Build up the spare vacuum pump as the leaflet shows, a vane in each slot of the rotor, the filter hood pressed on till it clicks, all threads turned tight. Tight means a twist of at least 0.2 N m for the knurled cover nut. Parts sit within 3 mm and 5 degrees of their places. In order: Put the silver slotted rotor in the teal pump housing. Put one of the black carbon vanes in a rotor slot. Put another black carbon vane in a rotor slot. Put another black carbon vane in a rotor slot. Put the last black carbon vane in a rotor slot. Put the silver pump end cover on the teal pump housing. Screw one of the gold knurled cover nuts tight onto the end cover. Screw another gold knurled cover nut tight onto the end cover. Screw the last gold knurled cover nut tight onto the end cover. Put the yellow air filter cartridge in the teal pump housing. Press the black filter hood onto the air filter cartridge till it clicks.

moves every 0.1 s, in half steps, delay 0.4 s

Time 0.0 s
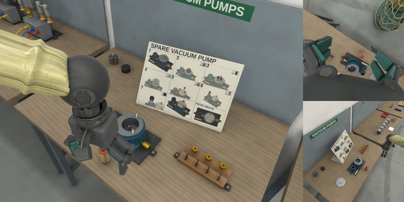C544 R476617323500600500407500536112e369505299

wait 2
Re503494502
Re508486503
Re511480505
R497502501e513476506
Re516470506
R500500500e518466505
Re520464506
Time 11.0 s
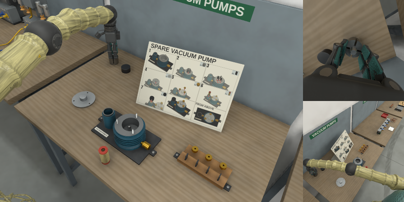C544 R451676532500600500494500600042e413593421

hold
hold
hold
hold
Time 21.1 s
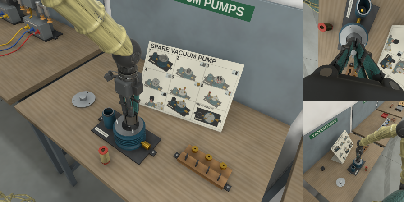C544 R485646392499600500559501580015e428496338

R488522504
R494528501
R497526501
R498518499
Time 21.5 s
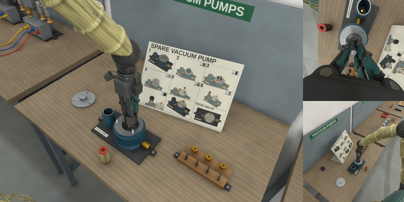C544 R484646392500600500560500580015e428496339

R498506499
R497498501
hold
hold
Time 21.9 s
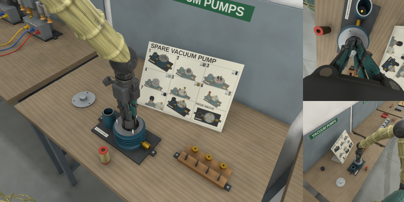C544 R483653393500600500562500579015e430499342

hold
R498496499
R497500501
R496502499
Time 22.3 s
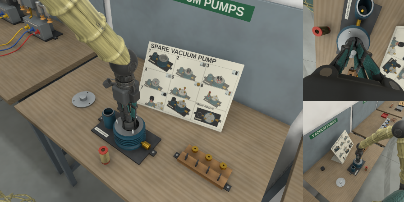C544 R483654393500600500562500579015e431500343

R496502499
R497504501
R498506499
R498506499
R498506499
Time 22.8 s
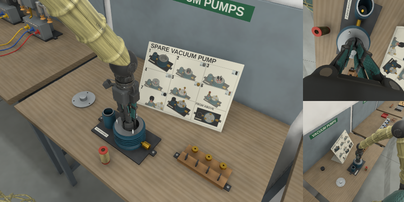C544 R483655393500600500562500579015e431500343

R499506502
R499506502
R497506501
R498506499
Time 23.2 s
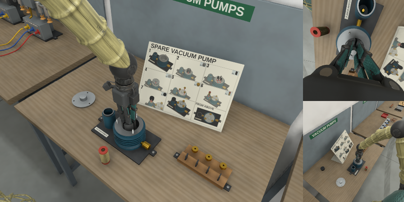C544 R483657393500600500562500579015e432501344

R498506499
R498506499
R497506501
R499506502
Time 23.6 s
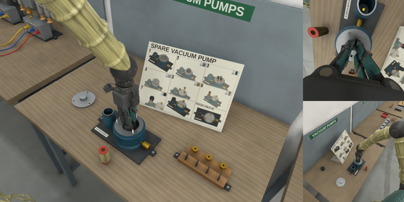C544 R483660393500600500562500579015e433502346

R497506501
R497506501
R497506501
R497506501
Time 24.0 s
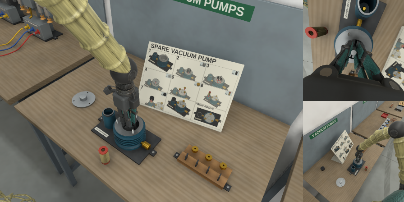C544 R483662393500600500562500579015e434503347

hold
R499496502
hold
R497494501
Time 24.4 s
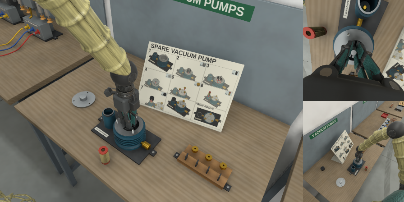C544 R483664393500600500562500579015e435505349

hold
hold
hold
R497498501499500502514
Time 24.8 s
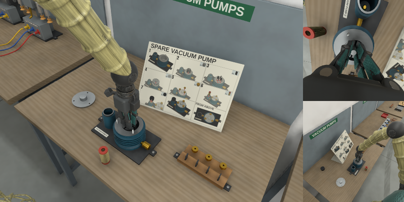C544 R483664393500600500562500579015e436505348

hold
hold
hold
hold
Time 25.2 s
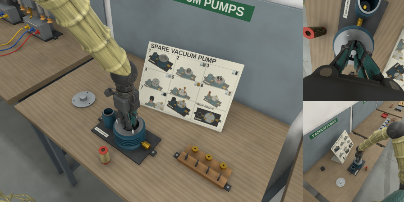C544 R483664393500600500562500579016e435505349

hold
hold
R498484499
R501468498500502500486
